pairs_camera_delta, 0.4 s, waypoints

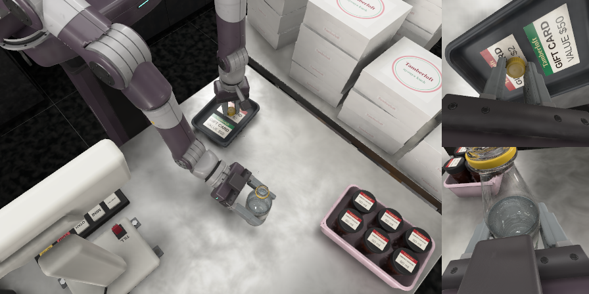R 101 149 735, 79 60 9, -53 75 -40, 63. L 32 -120 954, 1 47 88, -98 19 -9, 29. Camera 811, -1 -47 -88

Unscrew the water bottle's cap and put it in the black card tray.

R: position x=+0 y=+0 z=+0 rotation rx=+0.0 ry=-0.1 rz=+0.0 grip=-9 | L: position x=+0 y=+3 z=+5 rotation rx=-0.1 ry=+0.1 rz=+0.0 grip=-29
